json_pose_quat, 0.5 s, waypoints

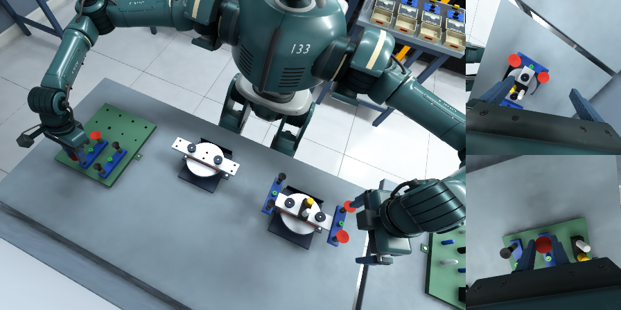R 516 -426 75, 24 -1 -97, -1 -100 1, 31. L 406 346 216, -1 1 -100, 94 33 -1, 110. Base. Camera 629 108 757, -44 -15 -89, -43 90 6
{"right": {"position": [0.516, -0.426, 0.075], "rotation": [0.004, 0.993, -0.003, 0.119], "gripper": 0.031}, "left": {"position": [0.406, 0.346, 0.216], "rotation": [0.005, -0.577, -0.817, 0.000], "gripper": 0.110}, "base": [0.000, 0.000, 0.000]}

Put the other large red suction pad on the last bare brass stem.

{"right": {"position": [0.516, -0.425, 0.074], "rotation": [0.003, 0.993, 0.001, 0.115], "gripper": 0.042}, "left": {"position": [0.407, 0.346, 0.216], "rotation": [0.006, -0.577, -0.817, 0.000]}}
